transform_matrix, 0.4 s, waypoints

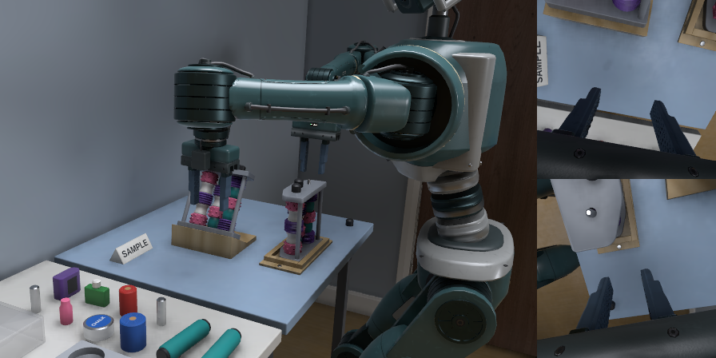R 293 -138 177, 0 10 -99, 100 -3 0, 35. L 427 147 154, 1 0 -100, -100 9 -1, 60. Base. Camera -58 1092 510, 34 -90 -28, -93 -36 4
right matrix: 0.026 1.000 0.002 0.293 0.994 -0.026 0.103 -0.138 0.103 -0.001 -0.995 0.177; gripper: 0.035
left matrix: -0.094 -0.996 0.011 0.427 -0.996 0.094 0.001 0.147 -0.002 -0.011 -1.000 0.154; gripper: 0.060
base: 0.000 0.000 0.000

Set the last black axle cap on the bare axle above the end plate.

right matrix: -0.037 0.999 -0.009 0.240 0.974 0.038 0.224 -0.253 0.224 -0.001 -0.975 0.079
left matrix: -0.093 -0.996 0.011 0.427 -0.996 0.093 0.002 0.147 -0.003 -0.011 -1.000 0.153
